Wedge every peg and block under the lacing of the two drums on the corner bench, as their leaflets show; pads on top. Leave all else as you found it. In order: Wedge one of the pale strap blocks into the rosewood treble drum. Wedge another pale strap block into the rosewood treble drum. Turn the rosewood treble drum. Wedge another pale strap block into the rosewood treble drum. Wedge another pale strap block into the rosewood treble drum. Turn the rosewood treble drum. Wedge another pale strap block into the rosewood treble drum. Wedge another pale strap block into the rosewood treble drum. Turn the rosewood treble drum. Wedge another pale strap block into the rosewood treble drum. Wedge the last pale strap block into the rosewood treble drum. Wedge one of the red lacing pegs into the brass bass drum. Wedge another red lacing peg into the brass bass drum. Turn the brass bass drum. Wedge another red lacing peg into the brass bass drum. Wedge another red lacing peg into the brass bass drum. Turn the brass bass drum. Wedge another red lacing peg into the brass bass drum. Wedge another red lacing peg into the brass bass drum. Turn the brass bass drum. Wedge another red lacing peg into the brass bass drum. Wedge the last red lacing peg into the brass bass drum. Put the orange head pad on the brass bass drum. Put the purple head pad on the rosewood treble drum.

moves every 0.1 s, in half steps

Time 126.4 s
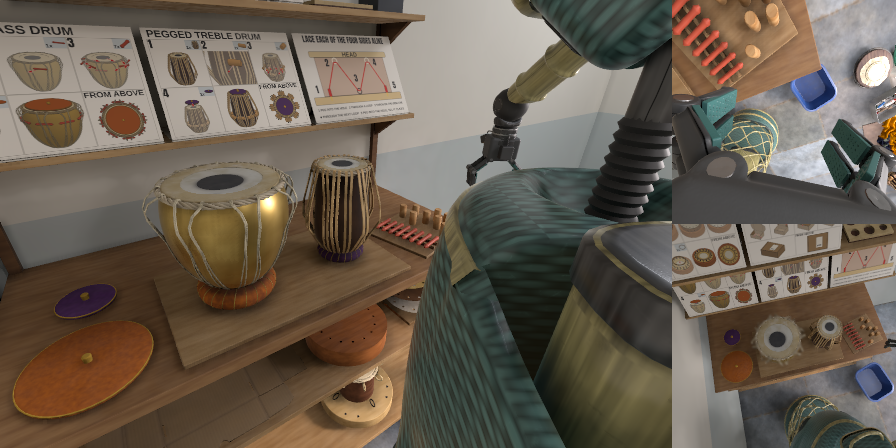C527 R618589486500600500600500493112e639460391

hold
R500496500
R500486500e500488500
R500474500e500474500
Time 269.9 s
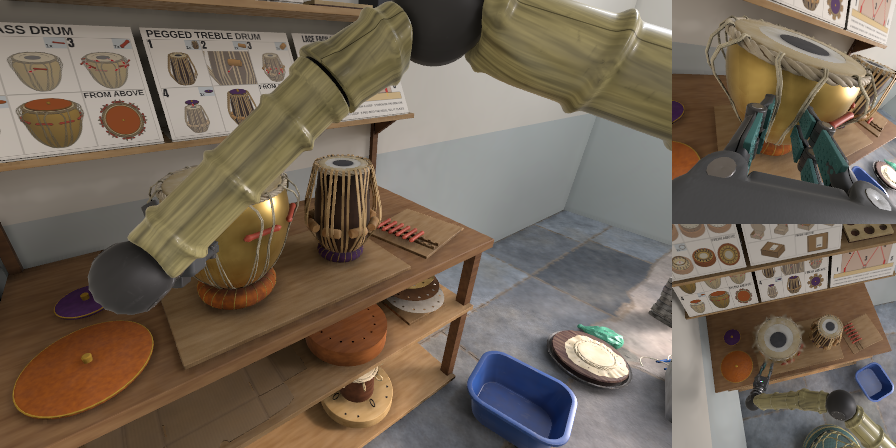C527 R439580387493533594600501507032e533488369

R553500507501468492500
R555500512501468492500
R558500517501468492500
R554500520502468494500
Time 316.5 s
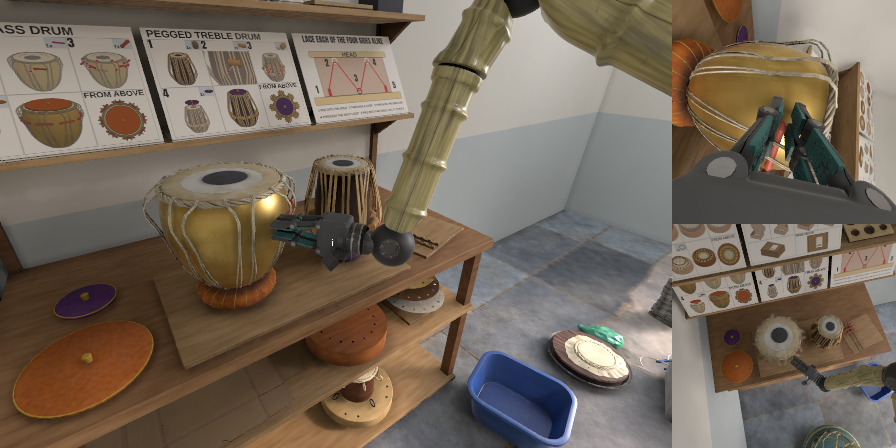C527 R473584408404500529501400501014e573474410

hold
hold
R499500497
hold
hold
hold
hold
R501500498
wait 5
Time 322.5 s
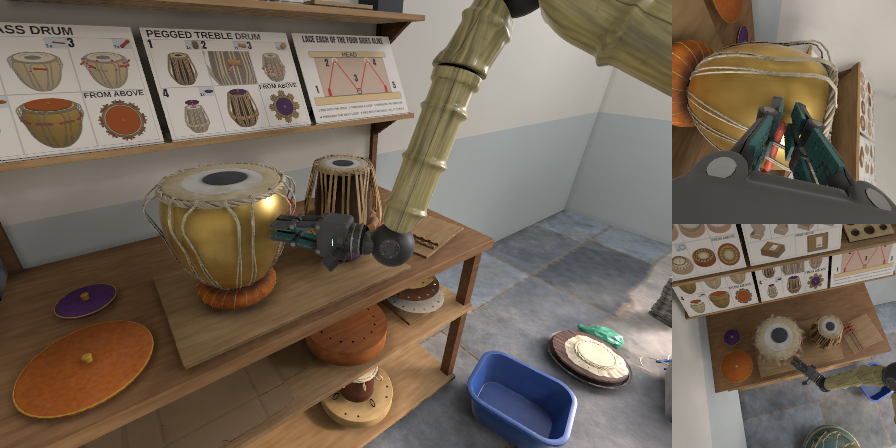C527 R473584408404500529500400501014e573474410

hold
hold
hold
hold
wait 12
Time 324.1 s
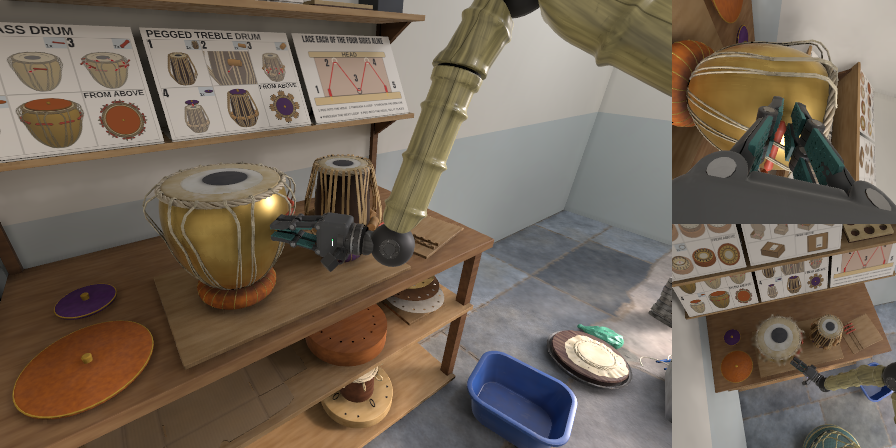C527 R473584408404500529500400501014e573474410

hold
hold
hold
hold
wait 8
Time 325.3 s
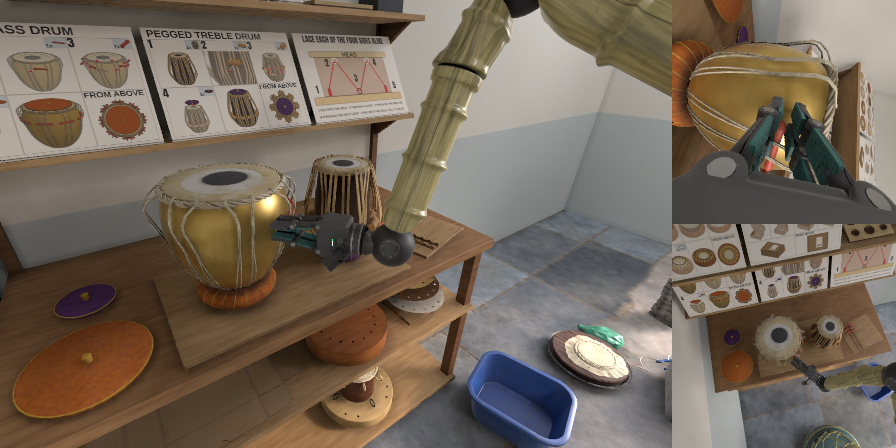C527 R473584408404500529500400501014e573474410

hold
hold
hold
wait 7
R500500500500500500510
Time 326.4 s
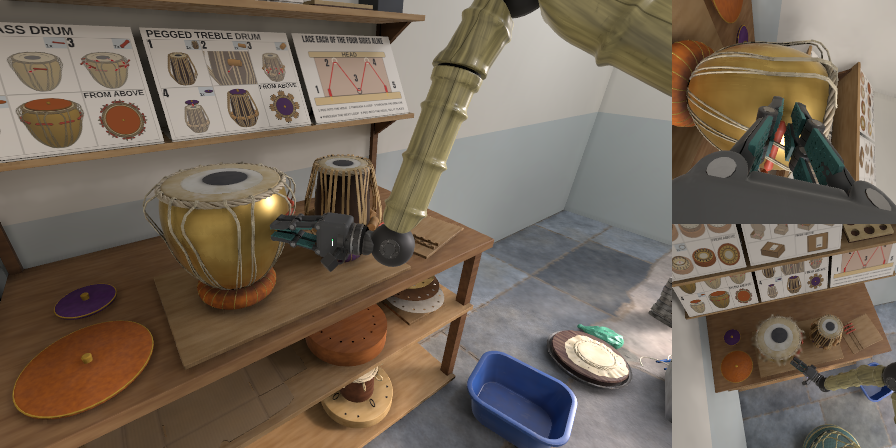C527 R473584408404500529500400501014e573474410

R500500500500500500508
hold
hold
R506498496
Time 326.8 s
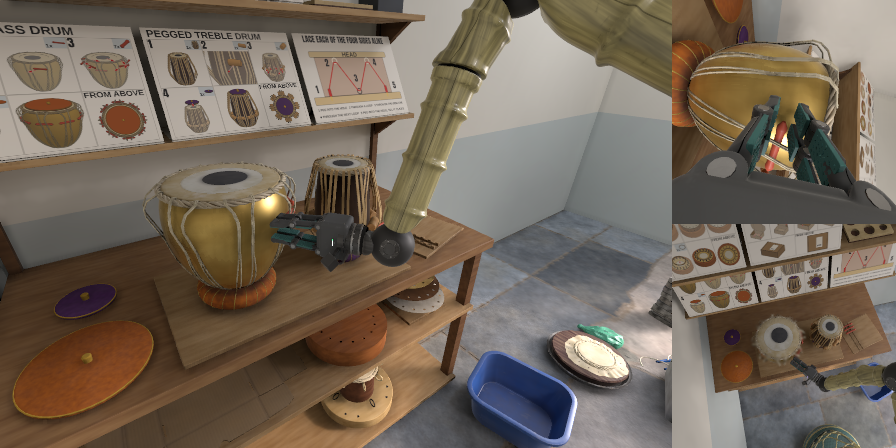C527 R473585408404500529500400501022e573474410

R528498489
R552496485501500498500
R573498487500500496500e535484515
R584502497496502492500e545482521
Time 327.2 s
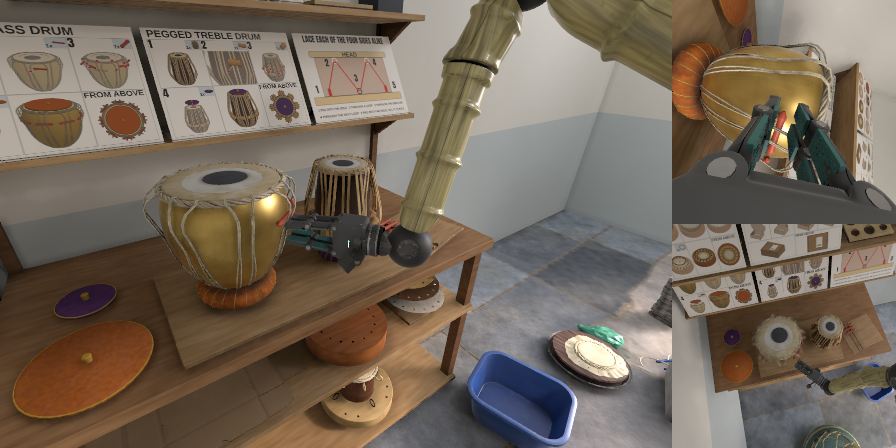C527 R484584406404502529499400501022e577471412

R586514521492508482500e550472514
R584526548489512472500e558460511
R585530559488512468500e560456505
R585530564487512467500e559454501
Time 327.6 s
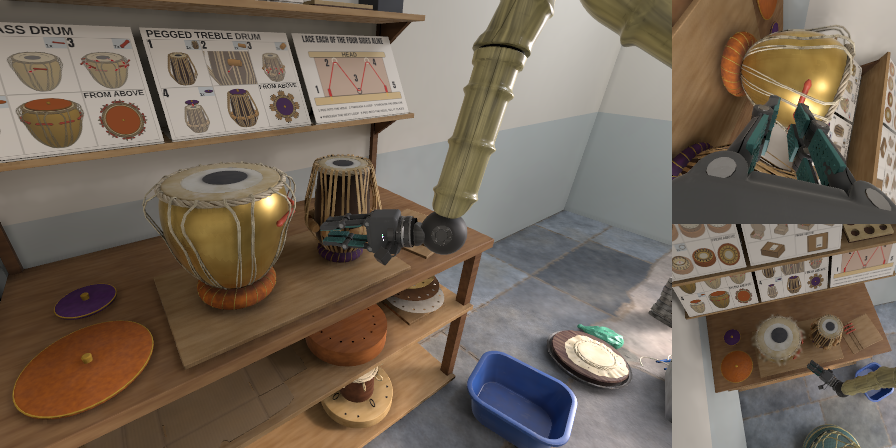C527 R500588413408517534484402508022e589463415

R583532565487514467500e553456496
R582532567487514467500e547460494
R581532569486514469500e543464493
R580532570486514469500e539468493
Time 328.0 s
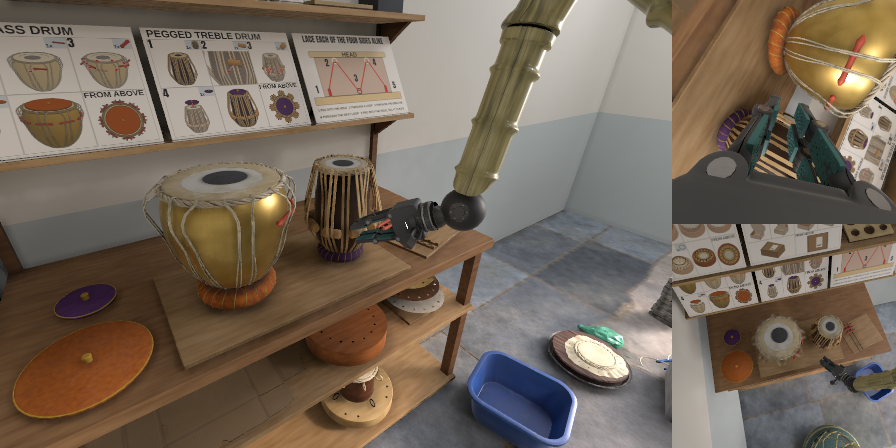C527 R520596429419544540461410521022e600455415

R578532572485514471500e533474493
R573532572487514472500e525478495
R573534574487514472500e522486498
R570534577486514474500e521492501
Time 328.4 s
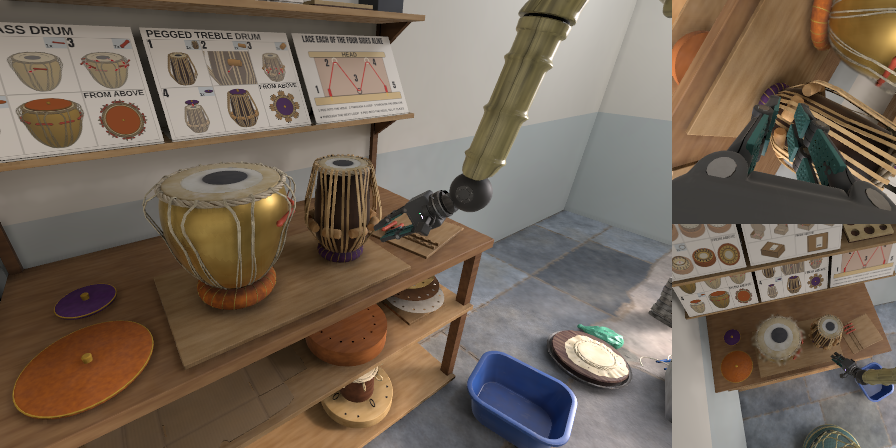C527 R537603445434563541447422534022e608452415

R566534580486514475500e517500506
R560534584486512475500e514506509
R553536588488512476500e512514515
R545536591487512478500
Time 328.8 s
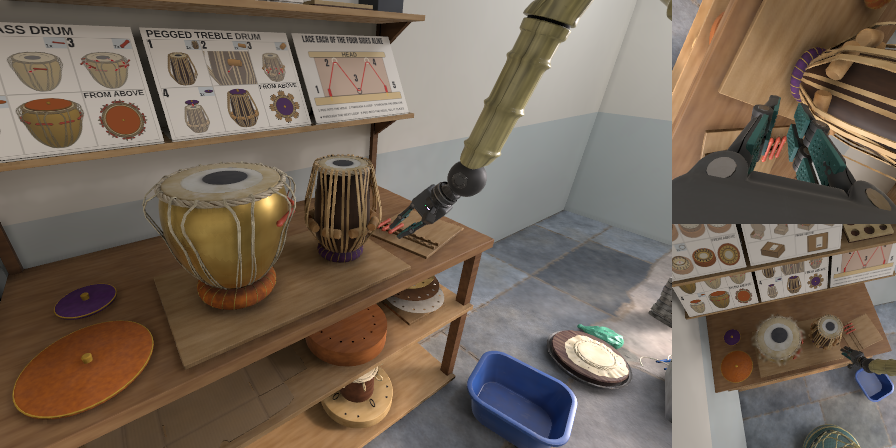C527 R550611464450577539438437547022e613454418

R534536594486510480500
R521536598487508482500
R506536598488508485500
R495534594489506489500
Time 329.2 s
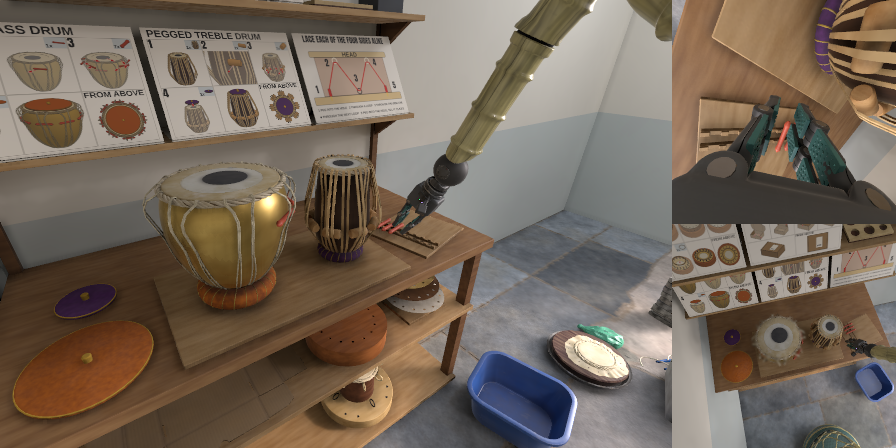C527 R555619485463587533434451557022e616463426

R486526578492504493500
R487518557495504496500
R492506527
R498498506
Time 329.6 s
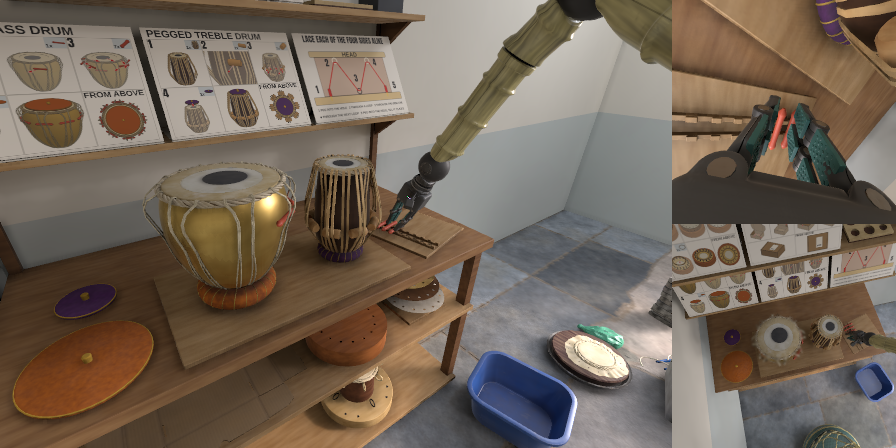C527 R553624498468590530434456561022e617473431

R497494497500500500500
hold
hold
hold
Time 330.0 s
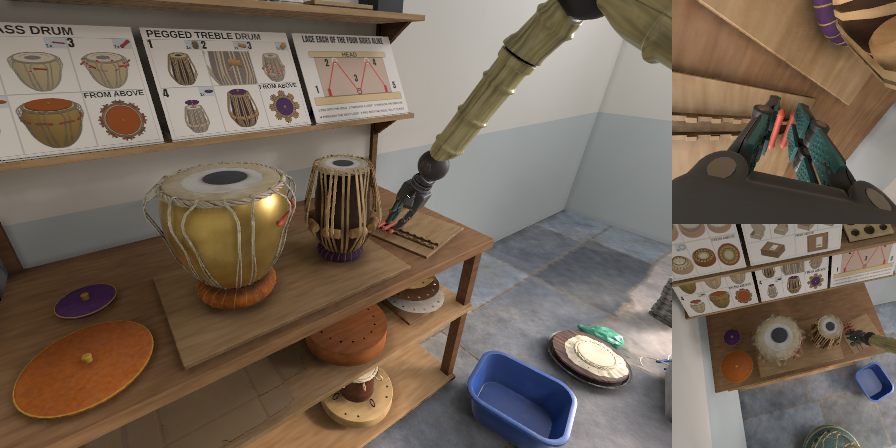C527 R552624498468590530434456561022e618473431

hold
R501500498
hold
hold
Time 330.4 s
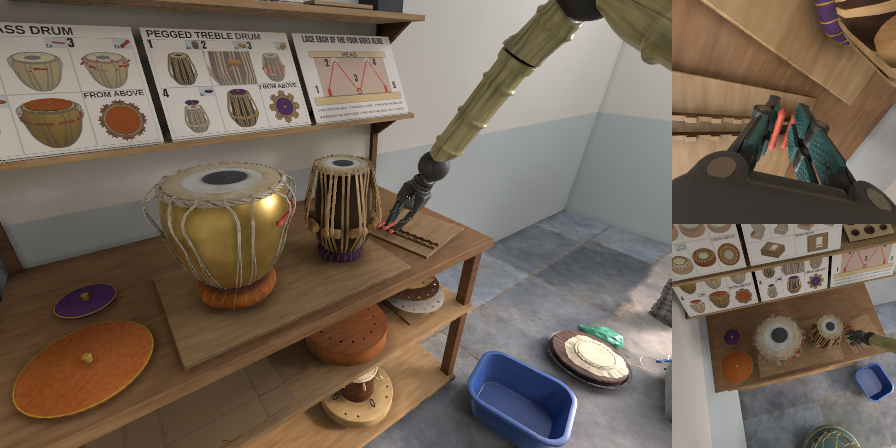C527 R552624498468590529434456561022e618473432

hold
R498502499
R494514504
R490528509502502501500
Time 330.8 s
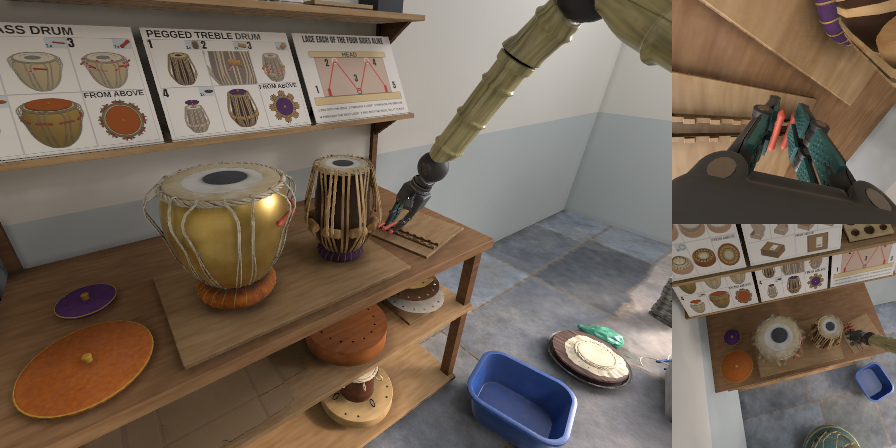C527 R552625498468590529434456561022e617474432

R488536510
R487534512
R489530511
R491526507500500500500
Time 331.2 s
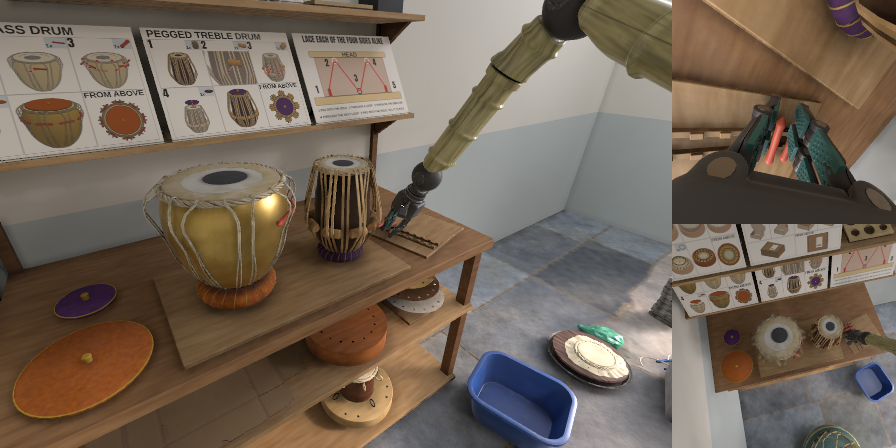C527 R549633501468590530435456562022e614482434

R494514504
R497504501
hold
hold
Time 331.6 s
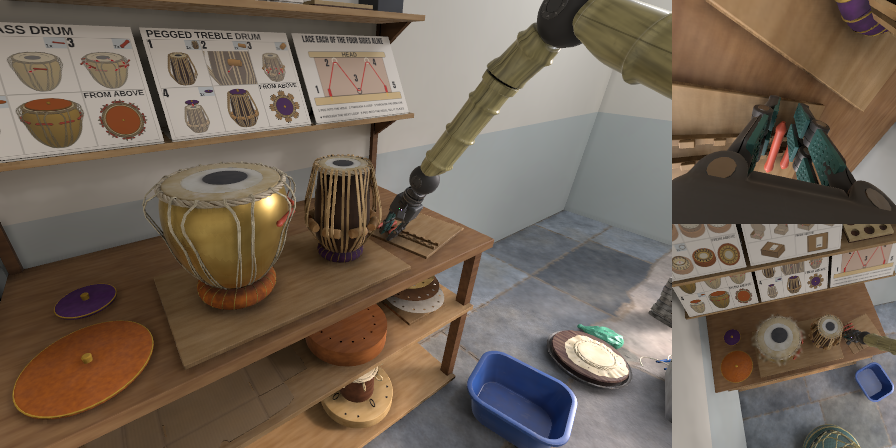C527 R548636502468590530435456562022e613484435

hold
hold
R499496497
hold
hold
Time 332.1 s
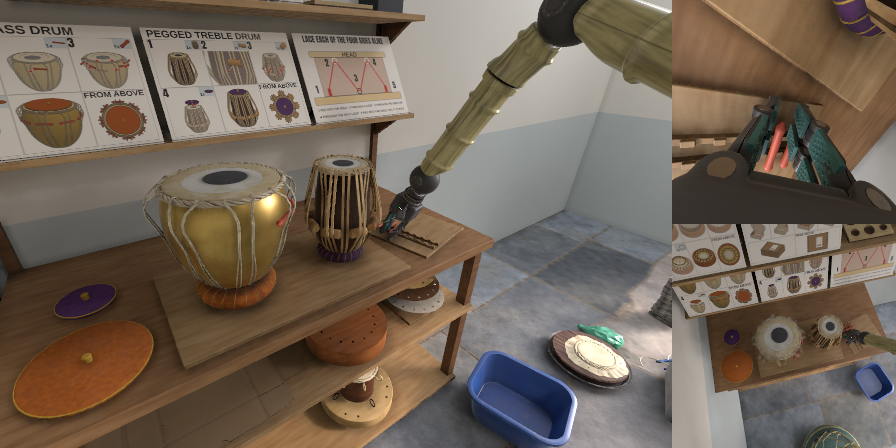C527 R548635502468590530435456562022e613484435

hold
R500498500500500500478
hold
hold
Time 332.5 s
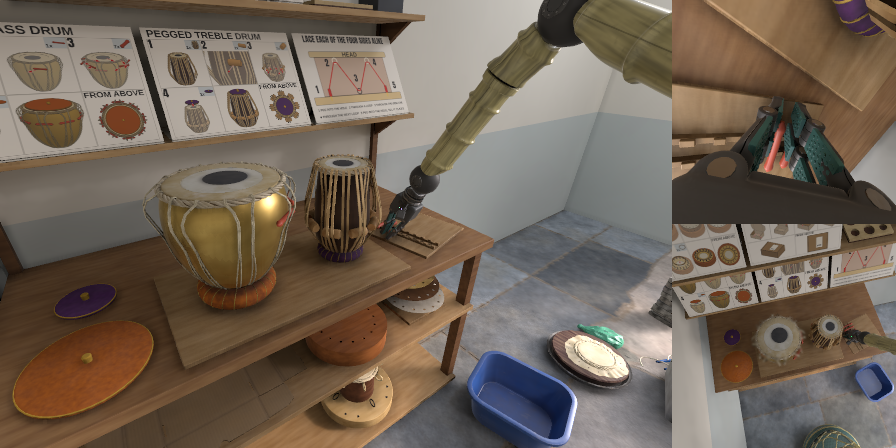C527 R548635502468590530435456562014e613484435

hold
R501494498
R499472497
R499446491
R502434465499504504500
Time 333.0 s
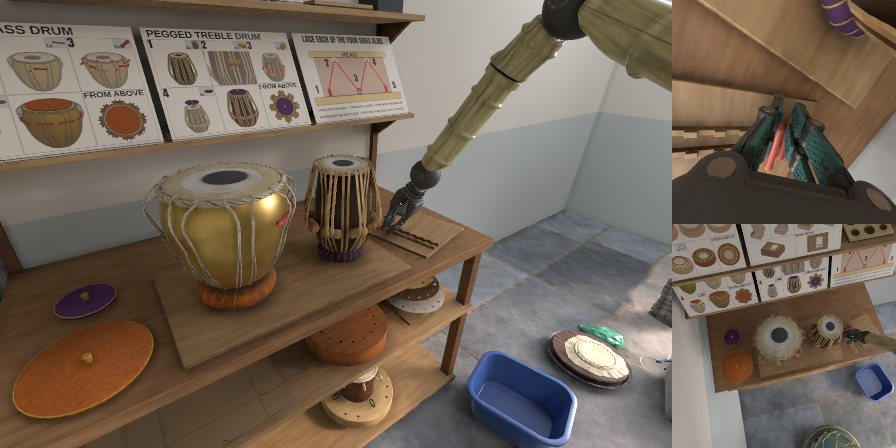C527 R548630501468590530435456562014e614479433

R505436434498506510500
R507448411499508515500
R508462398497510514500
R503468394497510514500
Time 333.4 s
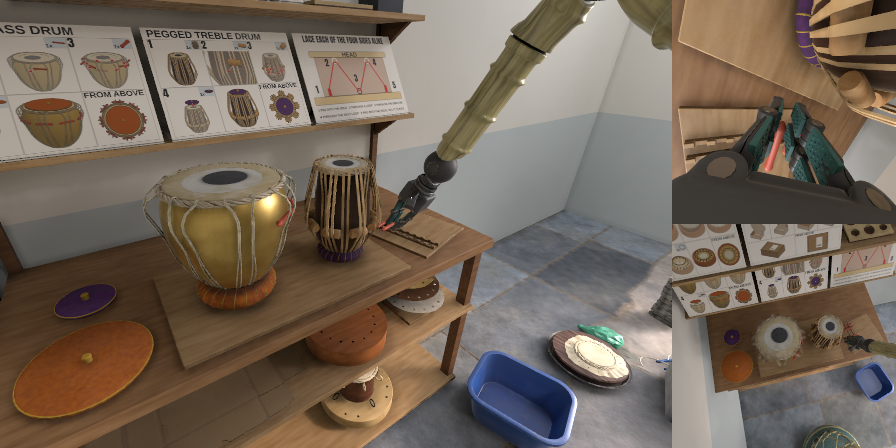C527 R550619487462587531442451565014e617464426

R497468392499508515500e506448468
R491466392501506515500e501454468
R484464394501506513500e485456465
R473466396502506511500e470458459
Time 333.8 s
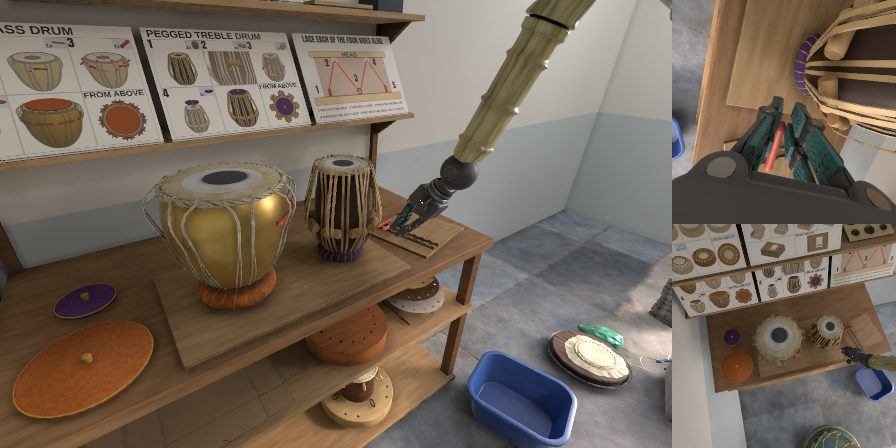C527 R549611461454582534453444568014e616453418

R465468399505504510500
R458466401507502509500
R452466405510500508500
R444468409512498507500e422472435
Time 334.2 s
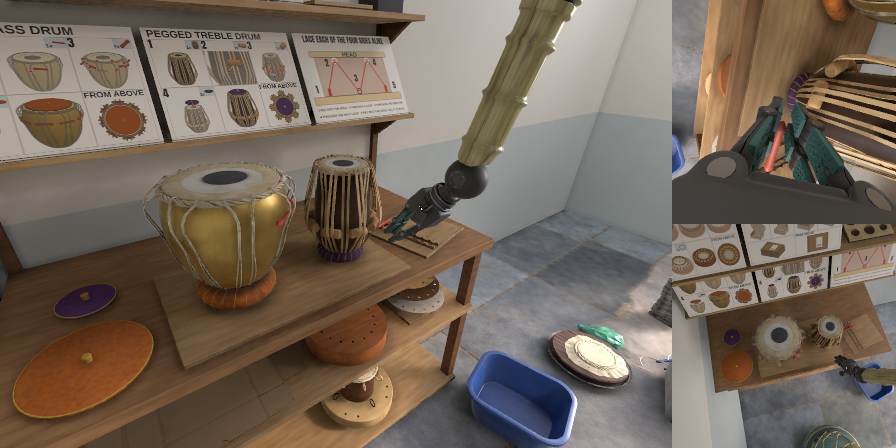C527 R540604440449576540459438566014e602444406

R438468415512498507500
R432468419515496506500
R429470422519496505500e400484403
R423470426521496506500e397492393
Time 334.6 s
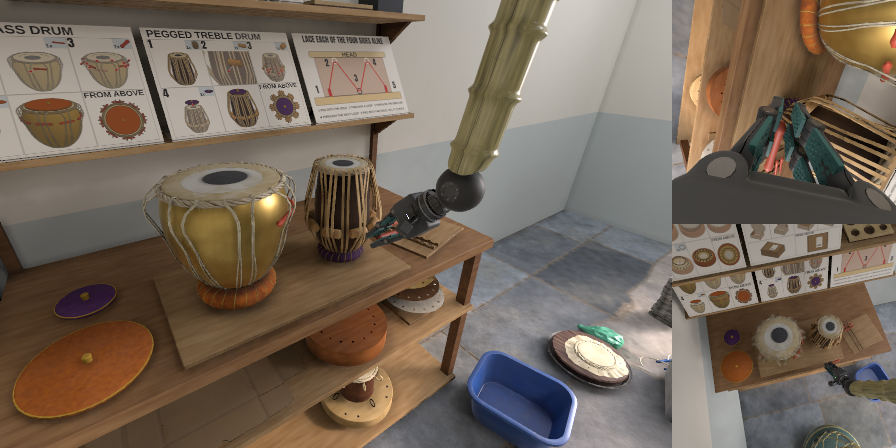C527 R525597422445569547460429557014e582440387

R420470430523498506500e399498386
R416472434525498507500e404504379
R412472438525500507500e408512374
R411472441526500510500e417518373
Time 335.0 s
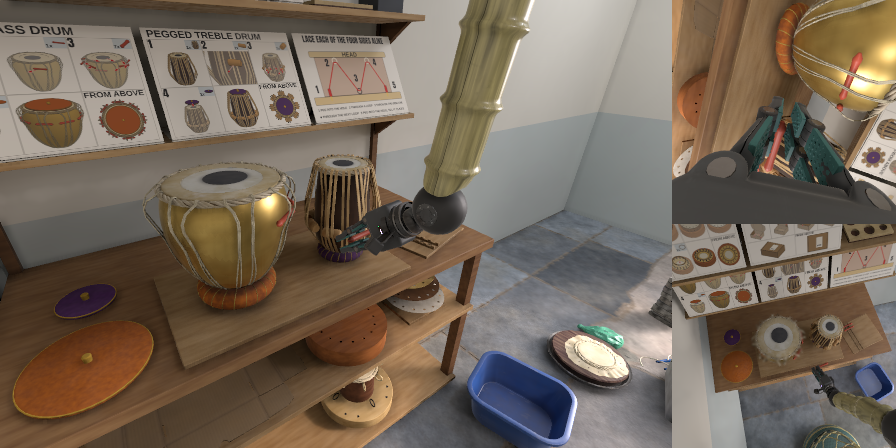C527 R509592409441558556462419545014e561440361

R409472441526502510500e425524370
R408474442526504512500e436530380
R405474445525506514500e453530431
R406476448524510515500e469534491
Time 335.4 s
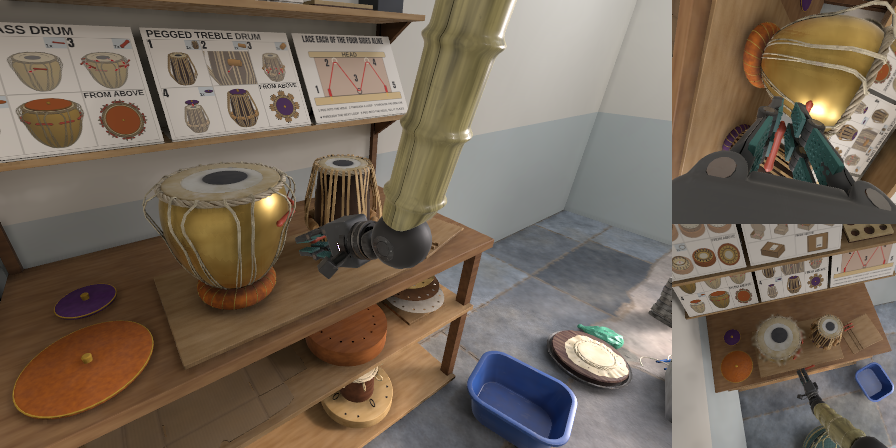C527 R487585394439540568471408528014e548446338

R407476453523512517500e471538519
R403478456523514519500e466548522
R402476455521516518500e461556513
R402478455523516519500e456566514
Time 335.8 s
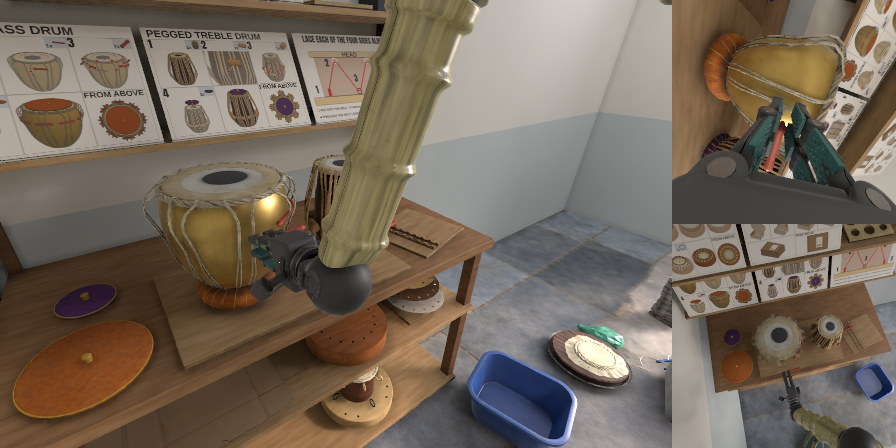C527 R466580383444520580486402515014e541456341

R405478456522516521500e455572517
R421482466519514518500e462568516
R440486478514510514500e471550498
R465490485e483528489
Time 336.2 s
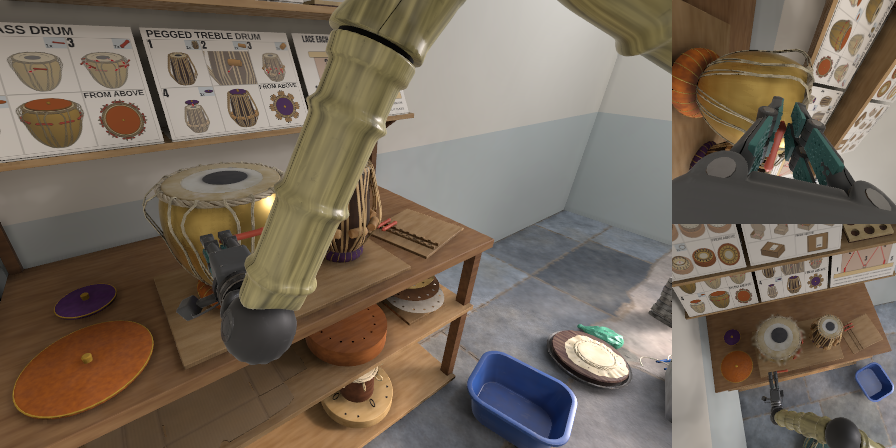C527 R450577376452504587498400504014e532469343

hold
hold
hold
hold
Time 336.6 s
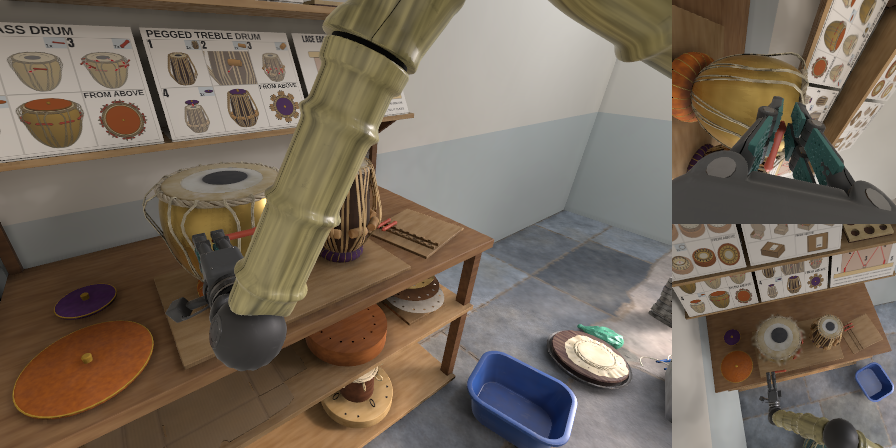C527 R447576375452501588500400502014e532470342

hold
R479500494501502503500
R456502492
R443504494e485532505
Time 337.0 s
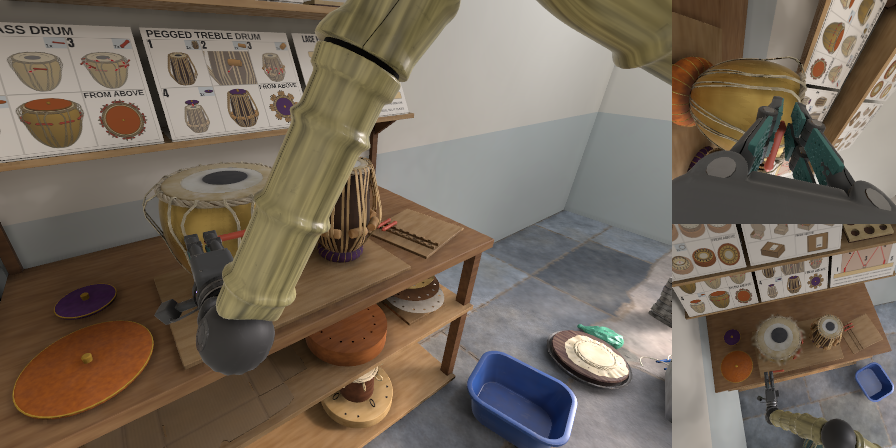C527 R443576374453500588501400501014e530473341

R442502500e491536537
R452500510e492532538
R461500520e494524521
R475500521
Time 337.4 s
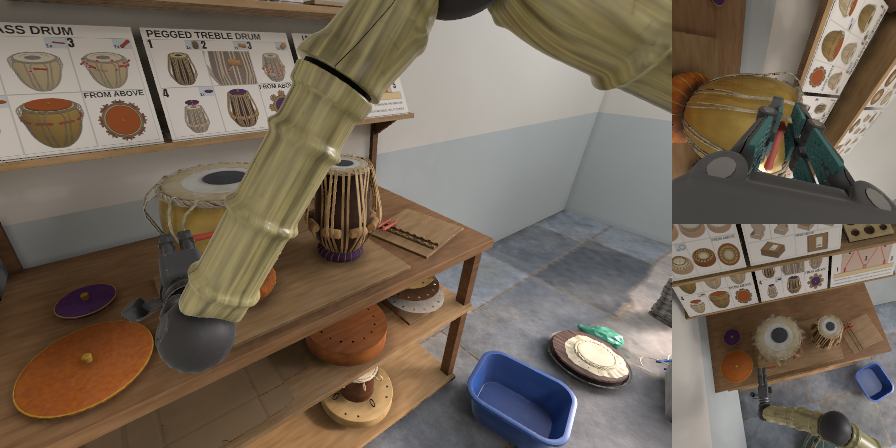C527 R432576376453501588501400501014e528480346

R487500523
R506500524
R521502525
R533502521
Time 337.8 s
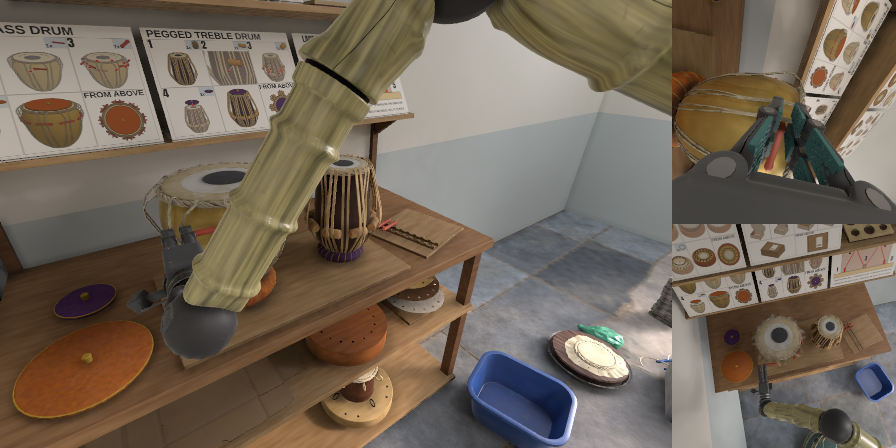C527 R432577381453501588501400501014e529480349

R542502520
R547502524
R548502526
R542506524
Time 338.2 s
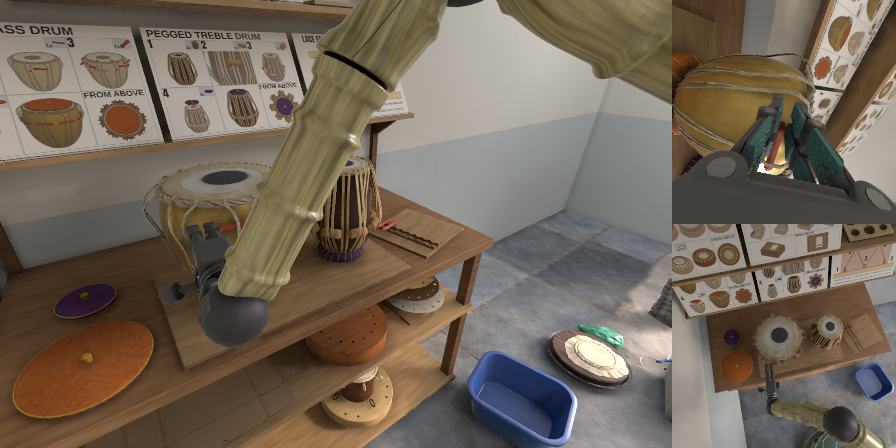C527 R442577386452501588501400501014e532475353

R532512518
R517520513
R507524509e495520513
R502526507
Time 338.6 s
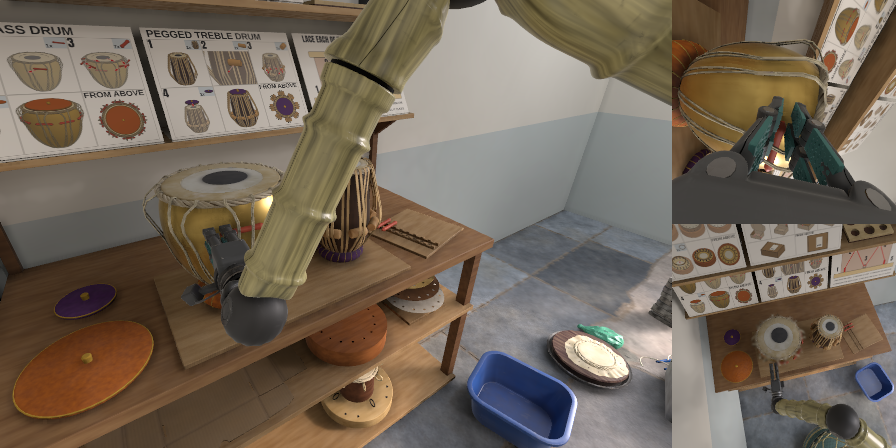C527 R446581389453500588501400501014e532477355

R498524506
R497516503
R498508506
R500504506497500501500
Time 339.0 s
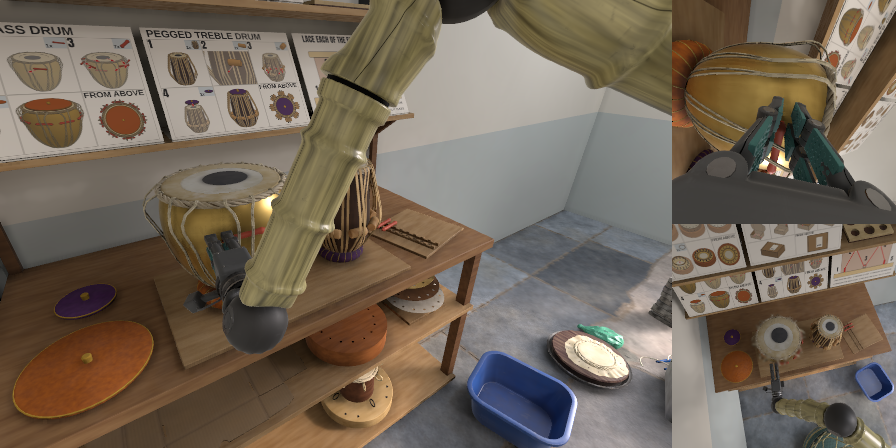C527 R446584389453500588501400500014e531480355

R499502504
R500504504
R500502504498500499510
R500502504500500500508
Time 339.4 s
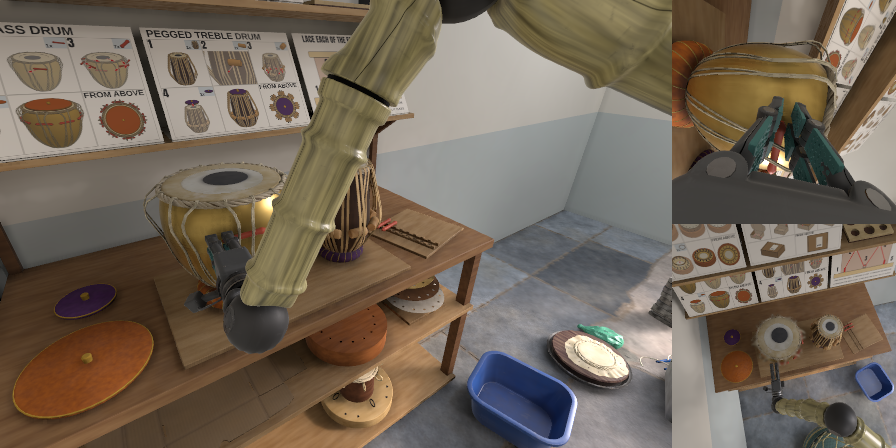C527 R446584389453500588501400501015e531479356

R497502503499500502500
hold
R500498496
R513496477
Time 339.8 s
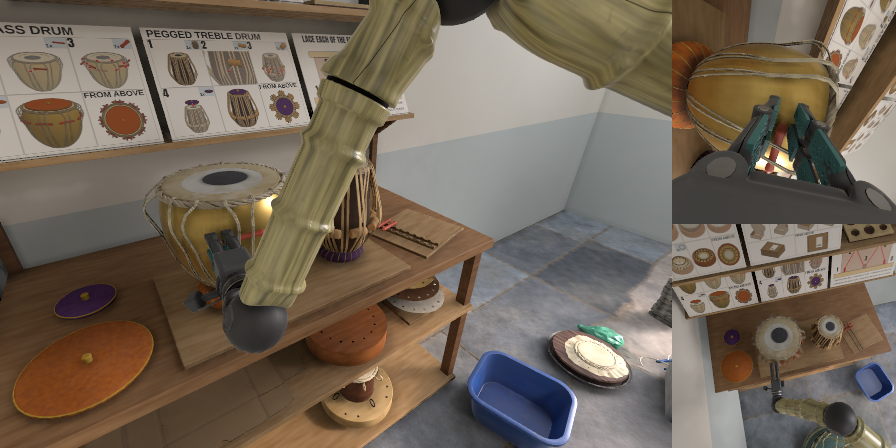C527 R446585390453500588502400501022e531480356

R524496453
R528494436498504506500
R524490434497508514500
R503490458492516527500e489520496
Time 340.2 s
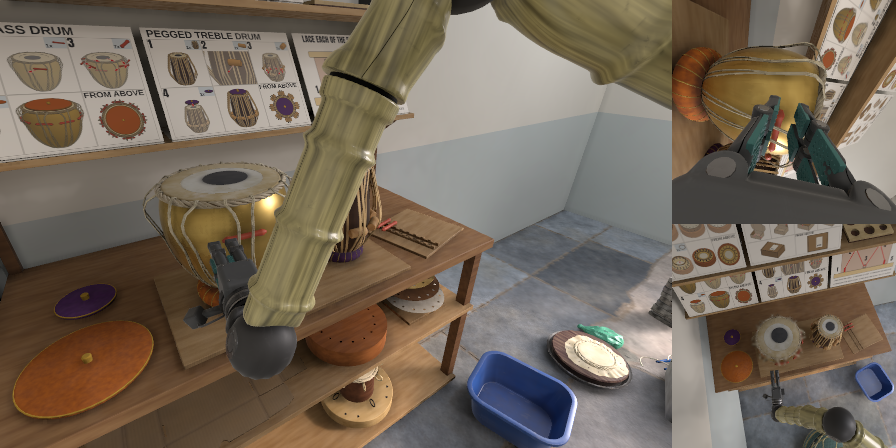C527 R451583378455500589506400503022e530478351

R478490483489524541534
R468490499487528546500
R467490498486528548500
R469488497488526549500
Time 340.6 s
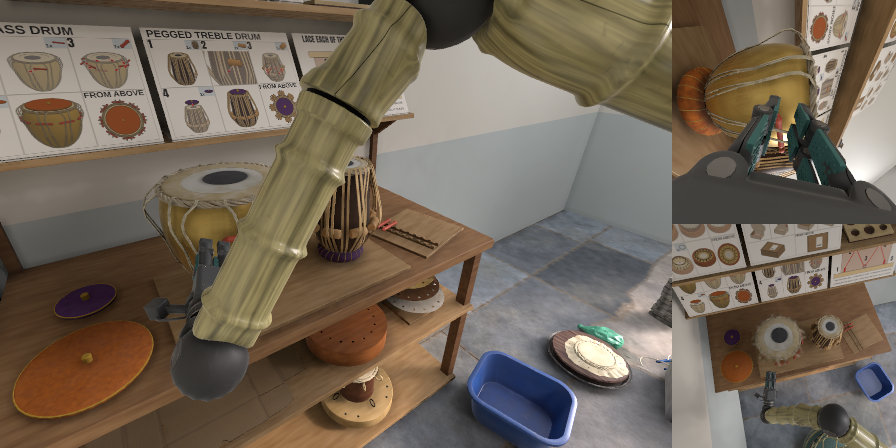C527 R446581376474497596539408508022e527487353

R468488499489526547500
R468490501487526546500
R467492503487526546500e487534489
R469492503487524546500e486526475
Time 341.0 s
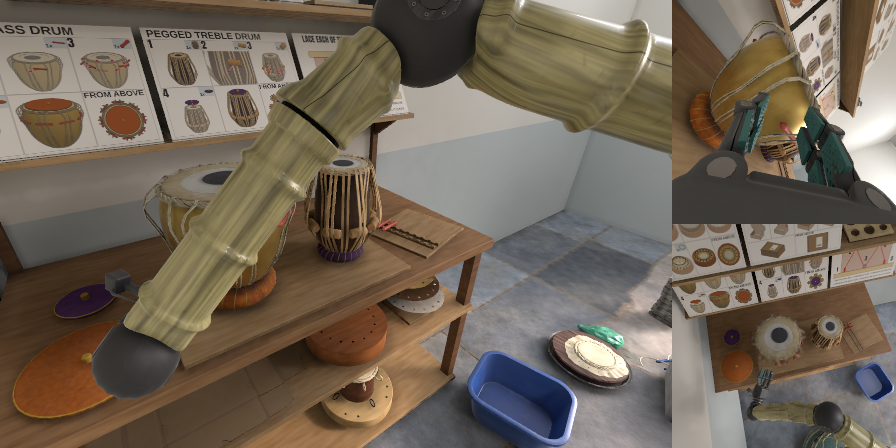C527 R439579376495502600570429505055e524496352

R467490503487524546500e487528482
R467490503487526546500
R468492505487526546500
R467492507487526546500
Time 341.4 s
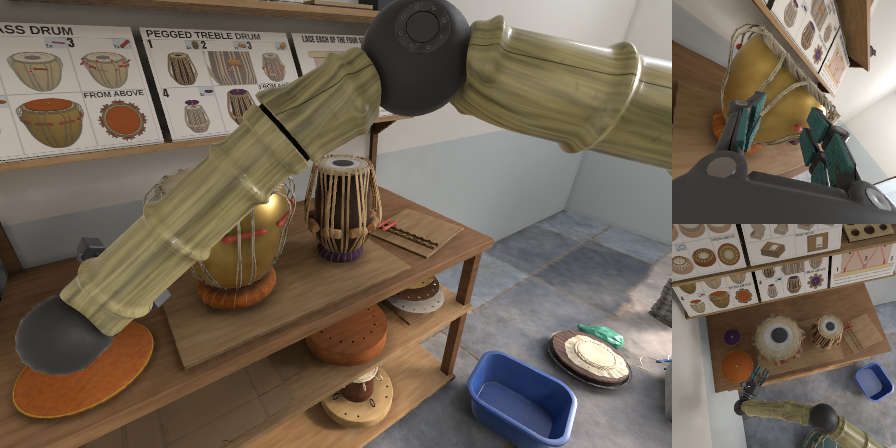C527 R432577377513513598590458494056e521504350

R468492505487524546500
R468494505487524546500
R469494508488524543500
R476494508491520535500
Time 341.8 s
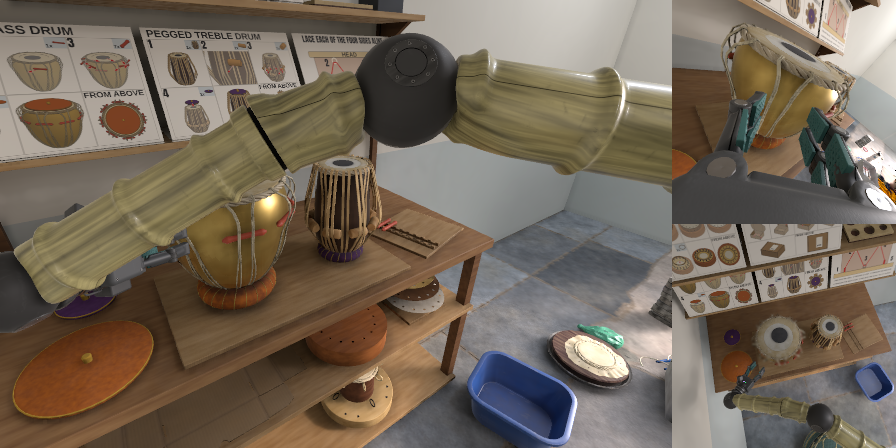C527 R425576378523528593597486480056e519512348

R483494504494512528500
R491498501496506516500
hold
hold
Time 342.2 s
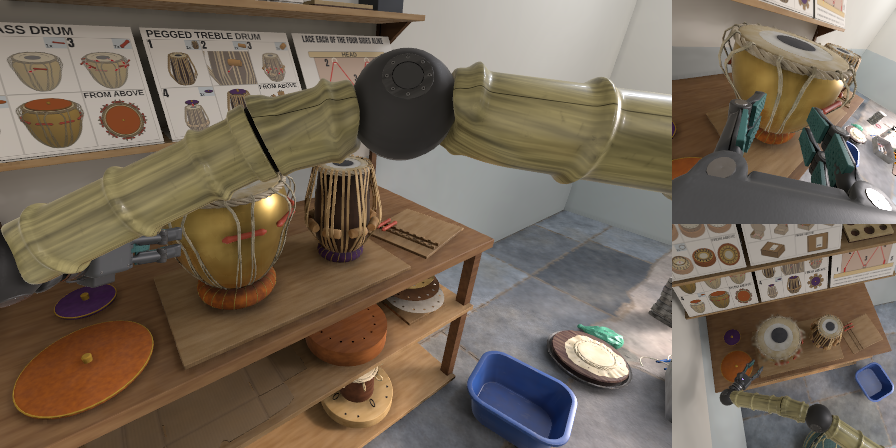C527 R422575379527536589596501471056e519514348

R500498500
R501498503
R506504513
R508512524
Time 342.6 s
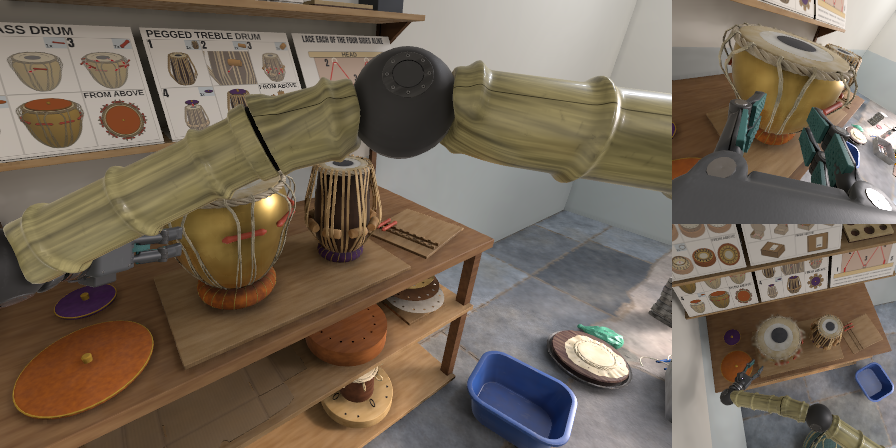C527 R423576380526536590596501472056e519514349

R510512531
R510512529
R511510528
R508510524
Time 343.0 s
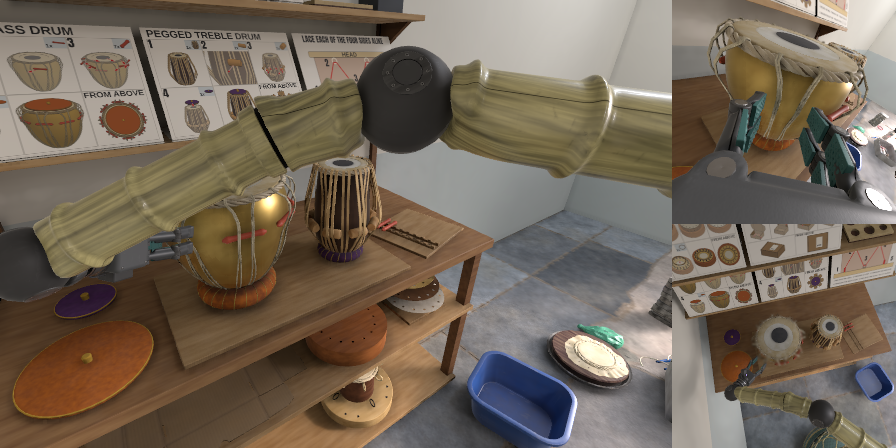C527 R424578386526536590596501472056e521514354

R505506515
hold
R500498500
R500498500501500498460
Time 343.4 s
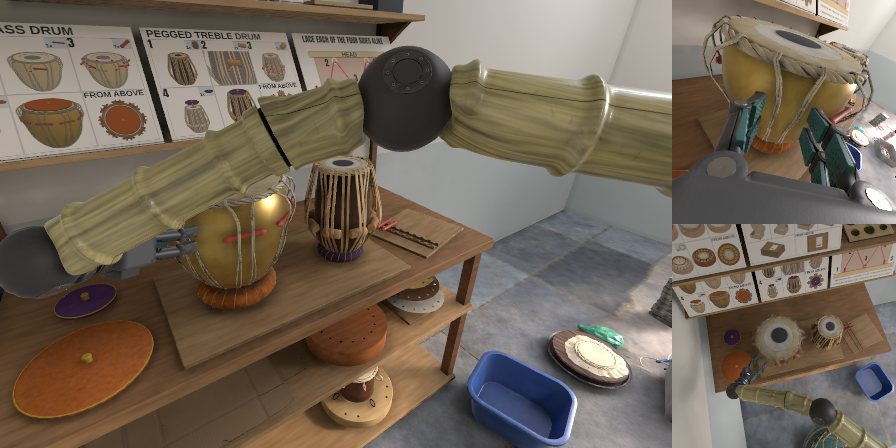C527 R425579388526536590596501472056e521514355

R500500500501500498460
R500500500500500500462
hold
R503500499500498500500
